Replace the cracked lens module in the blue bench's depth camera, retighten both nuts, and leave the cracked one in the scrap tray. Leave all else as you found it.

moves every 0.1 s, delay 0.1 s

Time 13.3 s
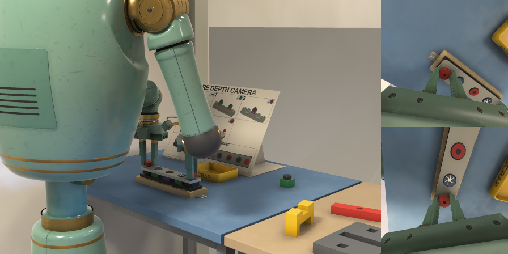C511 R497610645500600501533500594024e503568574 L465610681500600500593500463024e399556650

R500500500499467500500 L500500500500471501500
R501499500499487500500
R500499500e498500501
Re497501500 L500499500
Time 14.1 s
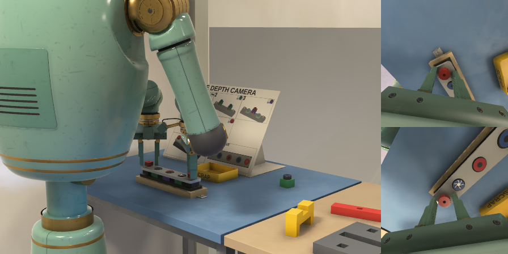C511 R497610645500600500485500599035e506566574 L465610681499600500600501504035e402557647

R499500499501546500500 L500499500500546499500
R499500499500557499500 L499500500500557499500
R500499499500558499500 L499500500500558500500
R500500500500558499500 L500500500500558500500
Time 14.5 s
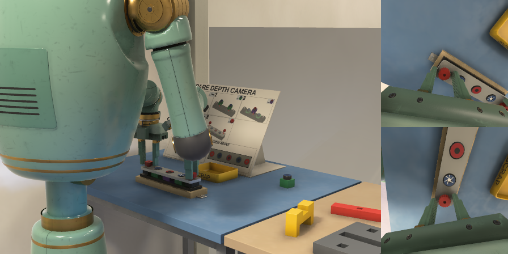C511 R497610645500600500536500593035e498569574 L465610681500600500589500454035e399556651

R499500499501558500500 L500499500500558500500
R499500499501558499500 L499500500499558500500
R499500499500558499500e467500506 L499499500499558500500
R500500500500557499500e483499505 L499500500499557500500
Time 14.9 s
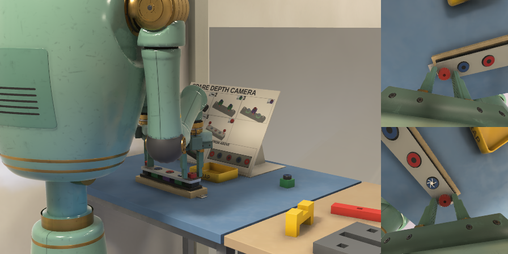C511 R497610645499600500597500525035e482571576 L465610681500600500515501401035e397553656

R500500500500557499500e495500501 L500499500499558499500
R500500499500557499500e500500500 L500499500499558499500
R499499499501558499500e500500500 L500500500500558499500
R500499500501558499500e500500500 L500500500500557499500
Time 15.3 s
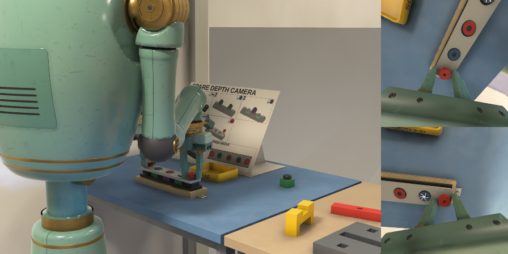C511 R497610645500600500584500446035e478570577 L465610681500600500437500422035e395551661

R500500500501558500500e500500500 L500500500500558500500
R500500500501558500500e502500500 L500499500500558500500
R500500500500558500500e501500500 L500499500499558500500
R500499500500557500500e500500501 L500499499499558499500
